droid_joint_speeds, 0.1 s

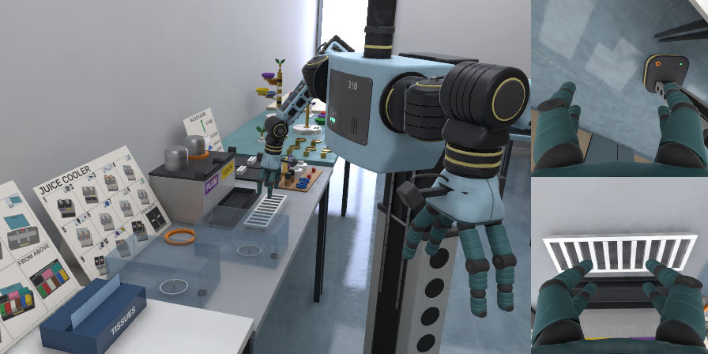R joints 68 130 -124 123 -115 35 127, 126 -510 102, 9 -6 -99, 57 82 0, 69, tips 18 -43 131, 19 42 131, -19 42 131, -19 -42 131. L joints 85 124 -72 119 -81 101 -94, 234 527 378, 0 0 -100, 0 -100 0, 112, tips 19 66 131, 19 -66 131, -19 -66 131, -19 66 131. Torso joints 749. Base. Camera 619 937 677, -30 -90 -33, -95 31 2

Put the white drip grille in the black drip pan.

[0.25, -0.31, -0.45, -0.29, -0.31, -0.20, 0.30, 0.38, 0.000, 0.000, 0.000, 0.000, 0.000, 0.000, 0.000, 0.000, 0.000, 0.000, 0.000, 0.000, 0.00, 0.00, 0.00, 0.00, 0.00, 0.00, 0.00, 0.00, 0.000, 0.000, 0.000, 0.000, 0.000, 0.000, 0.000, 0.000, 0.000, 0.000, 0.000, 0.000, 0.000, 0.000, 0.000, 0.00]
